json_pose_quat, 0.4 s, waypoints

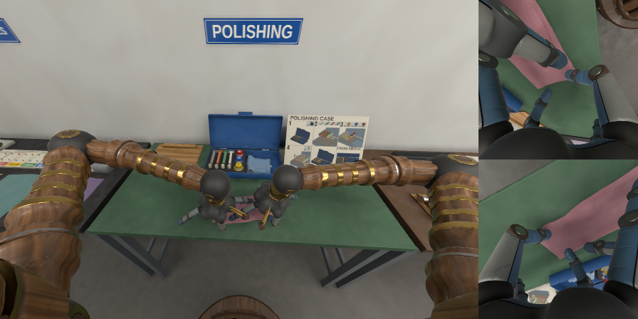R 495 -87 894, 27 11 -96, 89 36 29, 44, tips 0 -32 178, 146 0 158, 0 32 178, -146 0 158. L 469 107 894, 27 11 -96, -89 -35 -29, 44, tips 0 32 178, 146 0 157, 0 -31 178, -146 0 157. Base. Camera 120 3 1498, 75 3 -66, 4 -100 0
{"right": {"position": [0.495, -0.087, 0.894], "rotation": [0.081, 0.555, 0.819, 0.120], "gripper": 0.044, "thumb": [0.000, -0.032, 0.178], "index": [0.146, 0.000, 0.158], "middle": [0.000, 0.032, 0.178], "ring": [-0.146, 0.000, 0.158]}, "left": {"position": [0.469, 0.107, 0.894], "rotation": [0.121, -0.818, 0.556, -0.083], "gripper": 0.044, "thumb": [0.000, 0.032, 0.178], "index": [0.146, 0.000, 0.157], "middle": [0.000, -0.031, 0.178], "ring": [-0.146, 0.000, 0.157]}, "base": [0.000, 0.000, 0.000]}

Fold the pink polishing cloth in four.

{"right": {"position": [0.497, -0.089, 0.881], "index": [0.145, 0.000, 0.159], "ring": [-0.145, 0.000, 0.158]}, "left": {"position": [0.468, 0.107, 0.881], "rotation": [0.120, -0.818, 0.557, -0.081], "gripper": 0.043, "index": [0.145, 0.000, 0.158], "middle": [0.000, -0.032, 0.178], "ring": [-0.145, 0.000, 0.158]}, "base": [0.000, 0.001, 0.000]}
